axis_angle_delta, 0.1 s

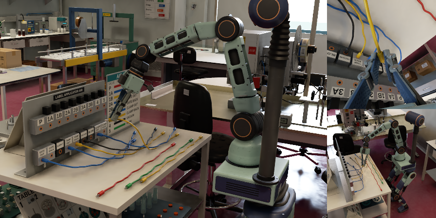R 549 116 214, 31 35 -88, -76 65 -1, 13. Base. Camera -333 1477 678, 42 -87 -26, -89 -44 3

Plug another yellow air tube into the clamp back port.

position: 2.2 -5.1 -0.4; rotation: 0.00 0.00 -1.00 13.0; gripper: 0.0
base: 0.0 0.0 0.0
